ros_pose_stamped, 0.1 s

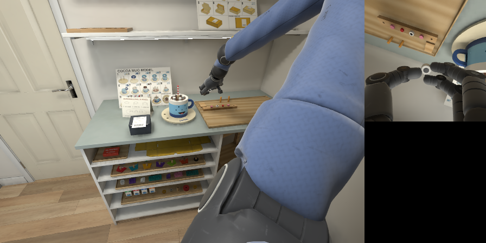R 438 -1015 193, 40 -62 -67, 67 70 -25, 9, tips 0 -18 158, 15 19 160, -15 7 159. Base. Head -60 32. Camera 97 -86 559, 43 -73 -53, -86 -51 0
pose: {position: {x: 0.4378, y: -1.0151, z: 0.1932}, orientation: {x: 0.292, y: 0.867, z: -0.253, w: 0.316}}
gripper: {position: 0.0087}
thumb: {thumb_x: 0.0000, thumb_y: -0.0182, thumb_z: 0.1581}
index: {index_x: 0.0152, index_y: 0.0190, index_z: 0.1600}
middle: {middle_x: -0.0152, middle_y: 0.0070, middle_z: 0.1587}
base: {forward: 0.0000, left: 0.0000, turn_left: 0.000}
head: {pan: -1.040, tilt: 0.553}

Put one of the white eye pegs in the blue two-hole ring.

pose: {position: {x: 0.4579, y: -0.9848, z: 0.1928}, orientation: {x: 0.147, y: 0.877, z: -0.336, w: 0.312}}
gripper: {position: 0.0000}
thumb: {thumb_x: 0.0000, thumb_y: -0.0157, thumb_z: 0.1571}
index: {index_x: 0.0152, index_y: 0.0152, index_z: 0.1582}
middle: {middle_x: -0.0152, middle_y: 0.0069, middle_z: 0.1587}
